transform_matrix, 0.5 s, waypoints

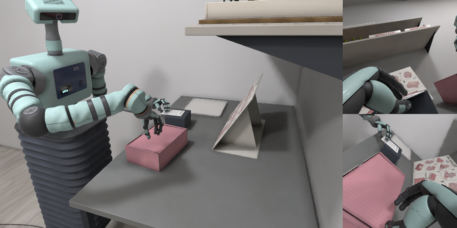R 542 -85 149, 0 0 -100, 26 96 0, 30, tips 12 18 104, 18 60 105, 3 60 105. L 413 300 77, 67 -58 -47, -59 -3 -81, 10, tips 13 -29 105, 18 -50 105, 3 -53 106. Base. Camera 951 -812 578, -38 84 -39, 92 40 -3
right matrix: -0.965 0.264 0.001 0.542 0.264 0.965 -0.005 -0.085 -0.002 -0.004 -1.000 0.149; gripper: 0.030; thumb: 0.012 0.018 0.104; index: 0.018 0.060 0.105; middle: 0.003 0.060 0.105
left matrix: -0.450 -0.591 0.670 0.413 -0.816 -0.034 -0.577 0.300 0.364 -0.806 -0.467 0.077; gripper: 0.010; thumb: 0.013 -0.029 0.105; index: 0.018 -0.050 0.105; middle: 0.003 -0.053 0.106
base: 0.000 0.000 0.000

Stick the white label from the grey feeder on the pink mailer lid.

right matrix: -0.965 0.264 0.001 0.543 0.264 0.965 -0.005 -0.084 -0.002 -0.005 -1.000 0.149; thumb: 0.012 0.018 0.105; index: 0.018 0.061 0.105
left matrix: -0.449 -0.591 0.670 0.413 -0.816 -0.034 -0.578 0.300 0.365 -0.806 -0.467 0.076; gripper: 0.000; thumb: 0.013 -0.037 0.105; index: 0.018 -0.043 0.105; middle: 0.003 -0.051 0.105
